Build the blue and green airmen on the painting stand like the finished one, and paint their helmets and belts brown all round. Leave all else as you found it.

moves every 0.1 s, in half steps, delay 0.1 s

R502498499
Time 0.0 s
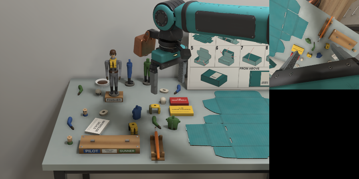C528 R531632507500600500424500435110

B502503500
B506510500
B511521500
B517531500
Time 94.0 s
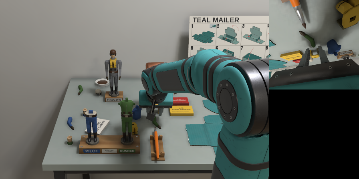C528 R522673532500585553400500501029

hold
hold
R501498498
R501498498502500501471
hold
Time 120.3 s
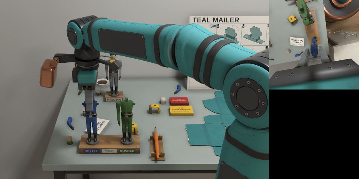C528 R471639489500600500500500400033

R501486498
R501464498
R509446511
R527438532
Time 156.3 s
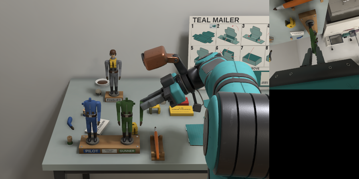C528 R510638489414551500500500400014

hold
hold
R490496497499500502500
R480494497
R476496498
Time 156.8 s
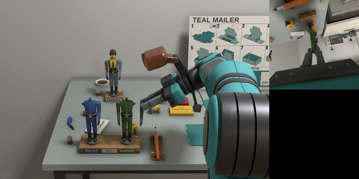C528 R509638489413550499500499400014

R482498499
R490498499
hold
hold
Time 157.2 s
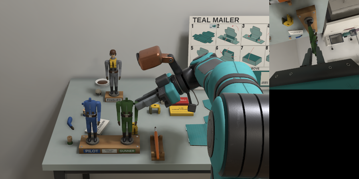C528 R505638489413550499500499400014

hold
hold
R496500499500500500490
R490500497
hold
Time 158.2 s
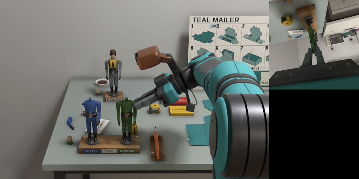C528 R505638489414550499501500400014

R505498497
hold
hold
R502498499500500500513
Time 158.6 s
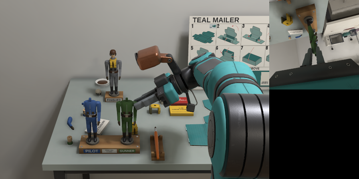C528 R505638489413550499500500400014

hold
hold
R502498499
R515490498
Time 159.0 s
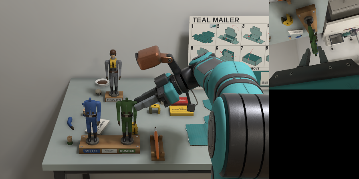C528 R505638489413550499500500400027

R536478497502498499500
R553468510509492490500
R556464532516482478500
R525478552523472469505
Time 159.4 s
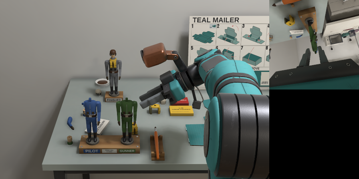C528 R512634490415553499503503400027

R475506562525464463500
R431532562523458461500
R407544560521450460500
R402548556518444463500
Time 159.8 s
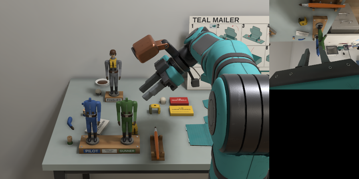C528 R506636501432573490529514405032

R399550551513436466500
R398550549508432469500
R396550546501430473500
R397550544496430478500
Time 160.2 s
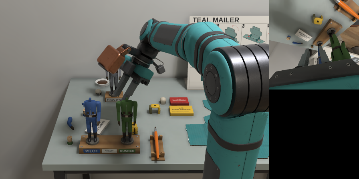C528 R487646511458587473568510427032

R397548543490432485500
R395546542486434492500
R393546541480440499500
R396546540479446502500
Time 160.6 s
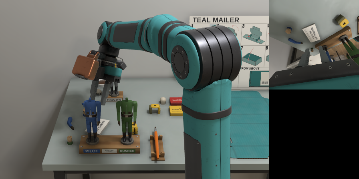C528 R468655520483587454593499463032

R403542538479456507500
R417534529483466508500
R438524521490478508500
R461514512494488507500
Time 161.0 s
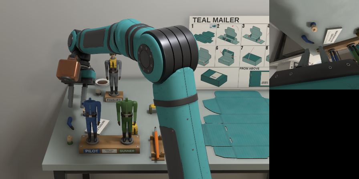C528 R450663527495580440600499490032

R482504505
hold
hold
R501498498
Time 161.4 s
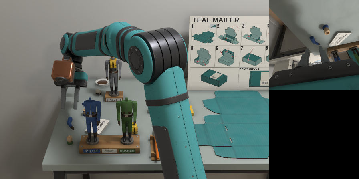C528 R446665528495579439600501494032

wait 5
R499514496494500498500
R500530494490500497500
R499542496488500499500
R501540498487500501500
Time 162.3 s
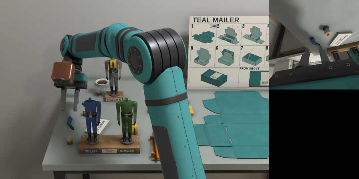C528 R446669528496576435600500494032

R501530498489500501500
R501522498492500500500
hold
hold
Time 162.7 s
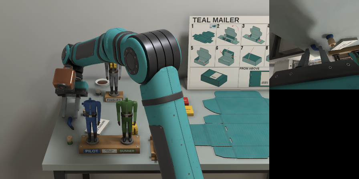C528 R446674528496572431600500494032

R501498498
R501498498500500500468
hold
hold
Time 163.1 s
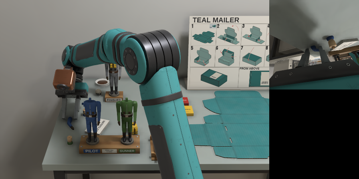C528 R446675528496572430600500494019

hold
hold
hold
R503472490506506493507
R505446481513514483500
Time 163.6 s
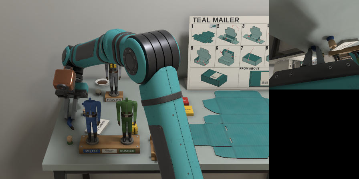C528 R446674528496572431600498493014

R510432463524524465500
R514438450534534451507
R515450444539540442500
R517454446543542441500
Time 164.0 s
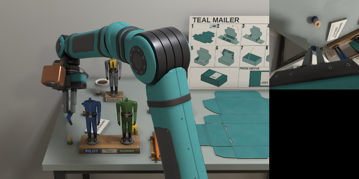C528 R449663520506584446592475471014

R516460450543542441500
R517462453545544442500
R517462453546544444500
R519460453550544447500
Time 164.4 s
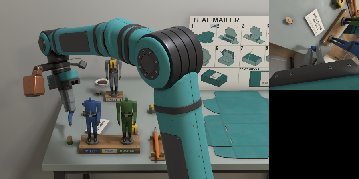C528 R452656511527590467565457437014

R517460451551542450500
R517458451553542450500
R518458449555542451500
R519456445554542453500
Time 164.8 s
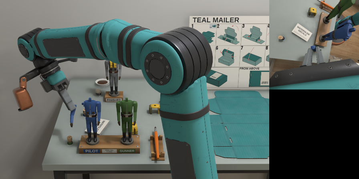C528 R455648502550585487531468411014

R520454441553540456500
R520452441550534462500
R516460448537526471500
R510470461524518480500
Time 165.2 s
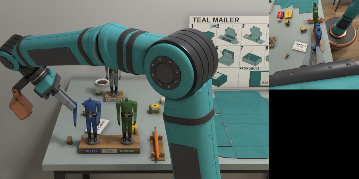C528 R458640491569573499505495400014

R506482479511510489500
hold
hold
hold
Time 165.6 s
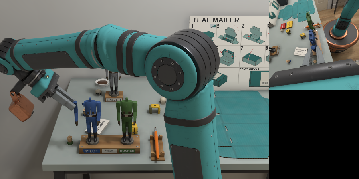C528 R459638489572569500500499400014

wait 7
R504498499
hold
hold
hold
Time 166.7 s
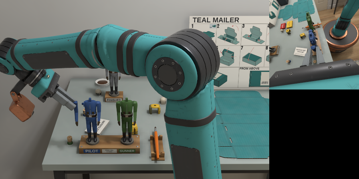C528 R459638489572569500500499400014

R510498501510500503500
R520498503518502503500
R525498501516502502500
R523498500
hold
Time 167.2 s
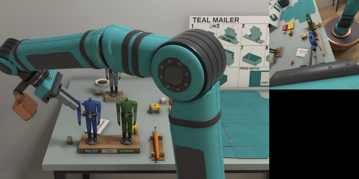C528 R462639489572570505499508400014

R508498500
hold
hold
hold
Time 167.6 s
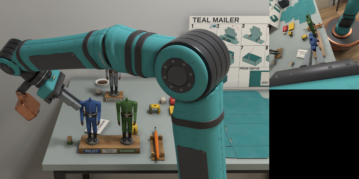C528 R463639489572570505499508400014

R506498500502500501490
R513500499
hold
hold
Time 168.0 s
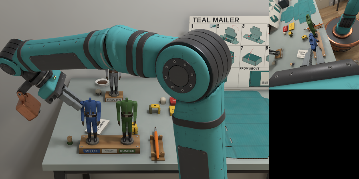C528 R464639489571570505499509400014

hold
R502498499
R500498500
R498498499
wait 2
R500496500500500500513
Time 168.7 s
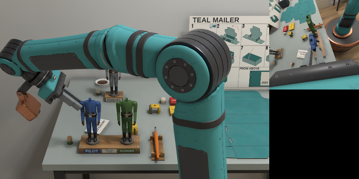C528 R464639489572570505499508400014

hold
hold
R502498499
R494488498499500502500
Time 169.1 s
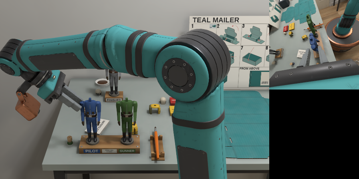C528 R463638489572570505499508400027

R482468497499500504500
R489442503497498512500
R519422515496496524500
R561430529494494536530
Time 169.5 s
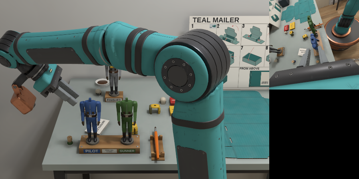C528 R462630490567574505500507400027

R592464542492492545500
R607506550491490549500
R608536552493490550500
R601556548493490550500
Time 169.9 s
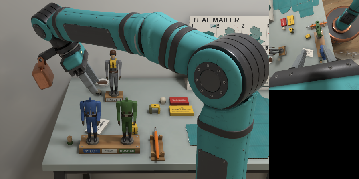C528 R480628499541591503504501400057

R595572547495488548500
R586586542496488545500
R579596538497488541500
R564602530497490532500
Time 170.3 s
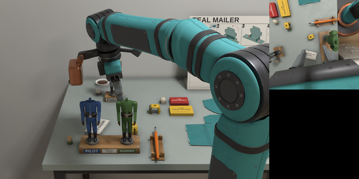C528 R496643507512599501511499401057

R550602522499492525500
R532588513500494515500
R517566507500496508500
R506538502
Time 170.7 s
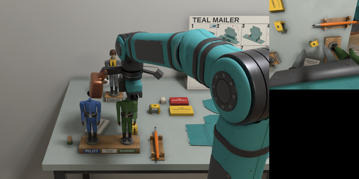C528 R503660511500600500516500401057

R501516498
R501502498
R501498498
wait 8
R499498498
hold
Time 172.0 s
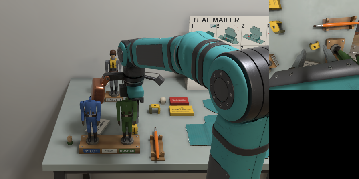C528 R503663511500600500516500401057

hold
hold
R499516498500498500500
R497534495500496500500
R497546495
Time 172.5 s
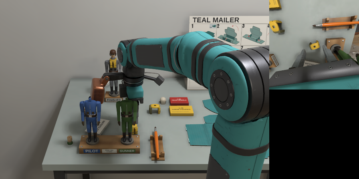C528 R503665510500600500516500401057

R499544498
R501534498
R501526498
R501512498
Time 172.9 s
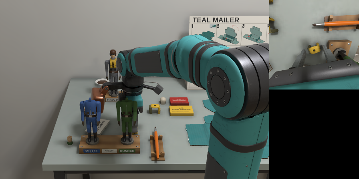C528 R503673510500600500518500402057

hold
hold
R501498498500500500460
R501498498500500500460
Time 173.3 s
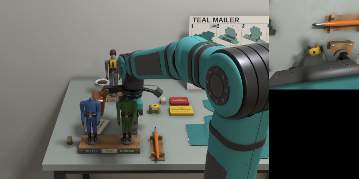C528 R503674510500600500518500402057

R501498498500500500460
R501498498502500501490
R501498498502500501490
R501498498500500500490
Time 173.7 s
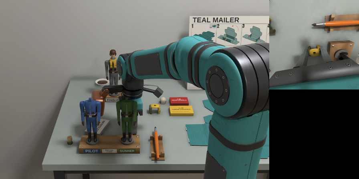C528 R503674510500600500518500402040

hold
hold
hold
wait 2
R501464498500502500506
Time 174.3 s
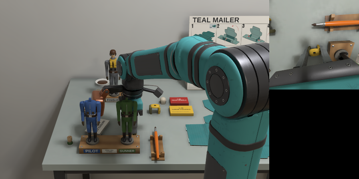C528 R503674510500600500518500402040

R501428498
R500386492502506501500
R498368485500508500500
R497356474500512500500
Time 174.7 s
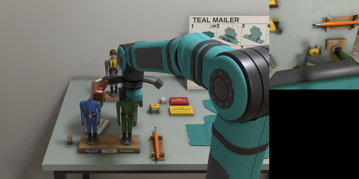C528 R503660509500600500515500401040

R494356467500512500500
R492360452500514500500
R490368439500514500500
R486398422498512499500
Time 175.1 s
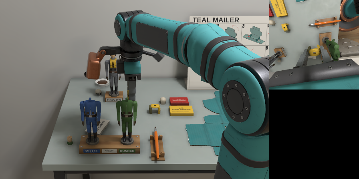C528 R501633503499600501507501400040

R483434417498510499500
R487482434
R493516463500504500500
R497524487
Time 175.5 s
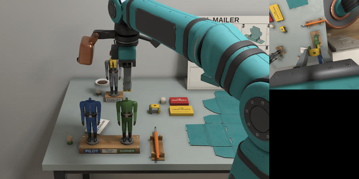C528 R499623490500600501501501400040

R499512496
hold
hold
hold
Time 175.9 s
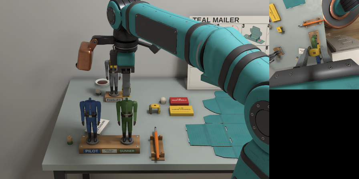C528 R498626489500600500501500400040

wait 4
R502514499500496500500
R502530499498492501500
R502540499498492501500
R502540501
R502532499
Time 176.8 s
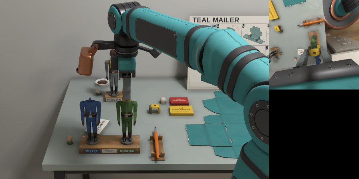C528 R498631489499600499505499400040

R501526498
R501520498
R501520498
R501514498
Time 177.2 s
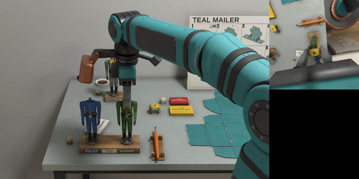C528 R498637489499600499505499400040

hold
hold
R502500499500500500511
hold
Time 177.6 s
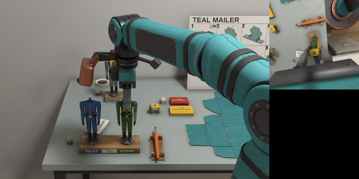C528 R498638489499600500505500400040

hold
R501498498
R501494498
R500472500
R505450505500504500500
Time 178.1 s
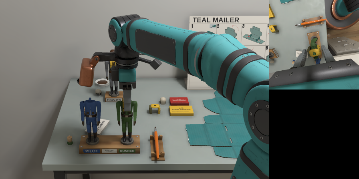C528 R499638489499600499505499400051

R519446536500526500500
R536462572500548500503
R547494602501568498500
R551520609501578498500
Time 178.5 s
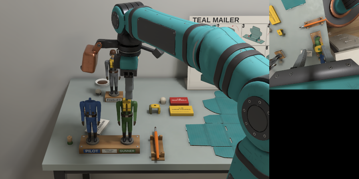C528 R502630498499600499485499401054

R553540603501584498500
R550548597500586500500
R548554592501584498500
R544560591501584498500
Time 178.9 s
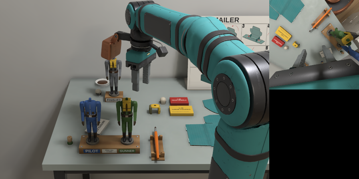C528 R512637517499600499436498423054

R542566590502584499500
R542574588502584499500
R541580579502576499500
R534582567501564498500
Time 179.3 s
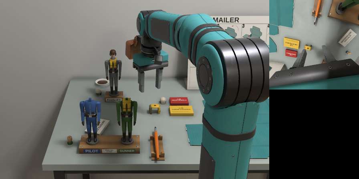C528 R520650534499600499405499467054

R521568543501546498500
R512550524502530499500
R504526507502514499500
hold
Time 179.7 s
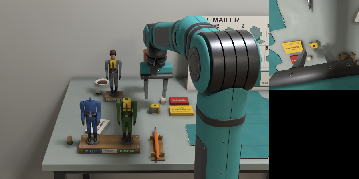C528 R524662542499600499400499495054

hold
hold
hold
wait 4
R499516496
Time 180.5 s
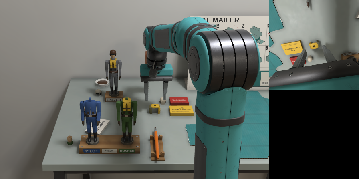C528 R524663543500600500400500496054

R497534495
R497546497
R497544497
R499534498
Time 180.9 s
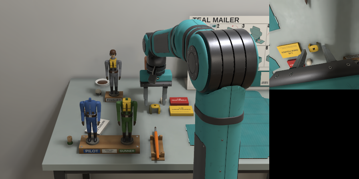C528 R523671542500600499400500496054

R501522498502500501500
R501510498
R501504496
hold
